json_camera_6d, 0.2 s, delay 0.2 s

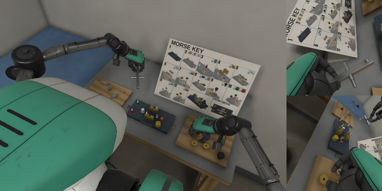R 225 179 862, 0 64 77, -77 -49 41, 10, tips 16 29 124, 15 65 125, 6 43 74, -10 40 66, -21 39 59. L -32 -127 1041, -1 51 86, -100 4 -4, 0, tips 15 -39 123, 15 -60 126, 7 -45 63, -10 -43 56, -22 -42 51. Base. Camera 849, 1 -64 -77
{"right": {"position": [0.225, 0.179, 0.862], "rotation": [-0.641, 0.586, -0.496, -0.768, -0.492, 0.410], "gripper": 0.010, "thumb": [0.016, 0.029, 0.124], "index": [0.015, 0.065, 0.125], "middle": [0.006, 0.043, 0.074], "ring": [-0.010, 0.040, 0.066], "little": [-0.021, 0.039, 0.059]}, "left": {"position": [-0.032, -0.127, 1.041], "rotation": [0.054, 0.859, -0.509, -0.998, 0.041, -0.037], "gripper": 0.000, "thumb": [0.015, -0.039, 0.123], "index": [0.015, -0.060, 0.126], "middle": [0.007, -0.045, 0.063], "ring": [-0.010, -0.043, 0.056], "little": [-0.022, -0.042, 0.051]}, "base": [0.000, 0.000, 0.000]}

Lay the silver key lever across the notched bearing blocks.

{"right": {"position": [0.225, 0.178, 0.861], "rotation": [-0.641, 0.587, -0.495, -0.768, -0.493, 0.409], "gripper": 0.011, "thumb": [0.015, 0.029, 0.124], "index": [0.015, 0.065, 0.125], "middle": [0.006, 0.043, 0.074], "ring": [-0.010, 0.040, 0.065], "little": [-0.021, 0.039, 0.059]}, "left": {"position": [-0.019, -0.107, 1.022], "rotation": [-0.233, 0.833, -0.501, -0.972, -0.180, 0.154], "gripper": 0.000, "thumb": [0.020, -0.076, 0.102], "index": [0.026, -0.013, 0.095], "middle": [0.007, -0.045, 0.063], "ring": [-0.011, -0.043, 0.056], "little": [-0.021, -0.042, 0.051]}, "base": [0.000, 0.000, 0.000]}
